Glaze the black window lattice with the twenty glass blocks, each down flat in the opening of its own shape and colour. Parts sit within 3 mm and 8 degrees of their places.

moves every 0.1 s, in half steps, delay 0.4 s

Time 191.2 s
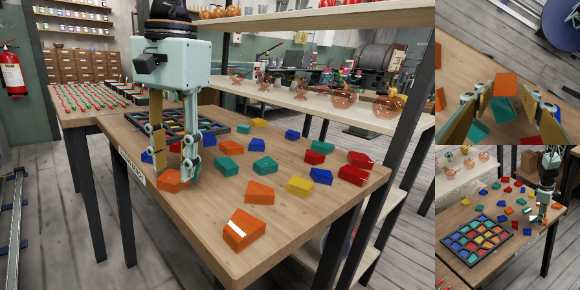C522 R480551357500600500414500550063e449353350

hold
hold
hold
R500500500
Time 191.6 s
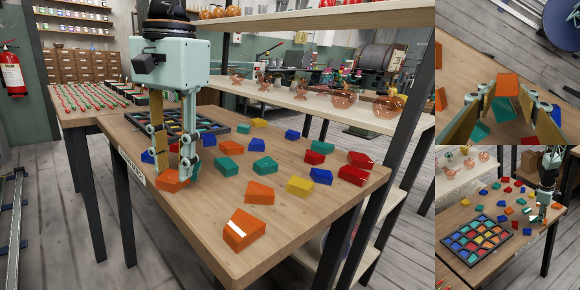C522 R480550357501600500414501551050e449352350

hold
R500500500500500500497
hold
hold
hold
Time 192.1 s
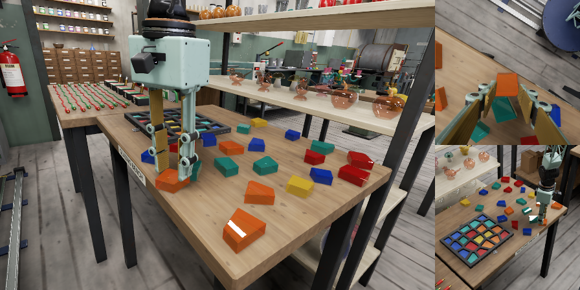C522 R480550357501600500414501550049e449352350

hold
hold
R500500500500500500521
hold
hold
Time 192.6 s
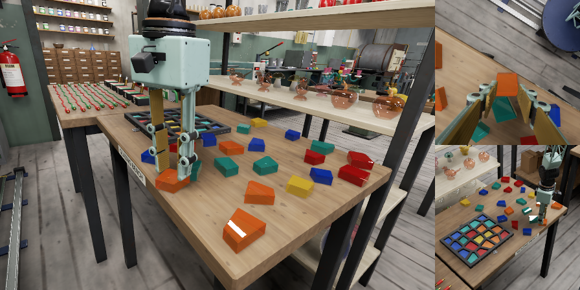C522 R480550357501600500414501550047e448352350

hold
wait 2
R500496500
R500482500
R500466500
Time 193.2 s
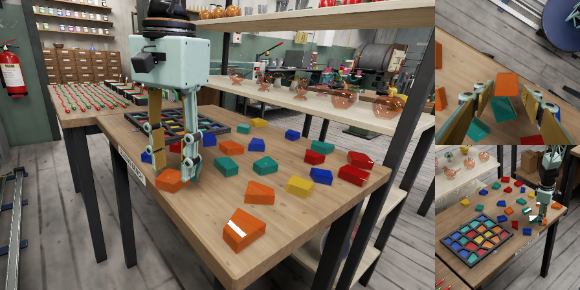C522 R480550357501600500414501550068e448352350

R498452499
R500450500499500502500
R500470500
hold
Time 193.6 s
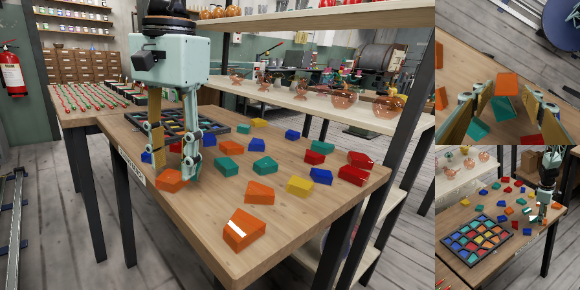C522 R480547357501600500414501550068e446349350

R500502500
hold
hold
R500504500
